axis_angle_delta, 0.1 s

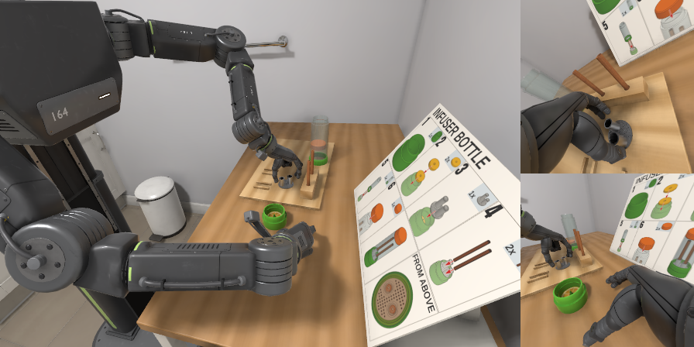R 550 -26 36, -43 57 -70, 80 60 0, 81, tips 13 -8 104, 20 86 105, 5 86 105, -8 34 55, -18 33 50. L 519 202 38, 0 0 -100, -86 -50 0, 56, tips 13 -6 105, 19 -75 106, 5 -74 105, -8 -34 55, -18 -33 50. Base. Camera 621 -419 471, -24 80 -55, 97 23 -8

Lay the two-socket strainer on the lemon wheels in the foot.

right position: 0.0 0.0 0.0; thumb: 0.0 0.0 0.0; index: 0.0 0.0 0.0; middle: 0.0 0.0 0.0; ring: 0.0 0.0 0.0; little: 0.0 0.0 0.0
left position: 0.0 0.0 -0.3; gripper: 5.3; thumb: 0.0 -0.3 0.0; index: 0.0 0.1 0.0; middle: 0.0 0.2 0.0; ring: 0.0 0.1 0.0; little: 0.0 0.0 0.0
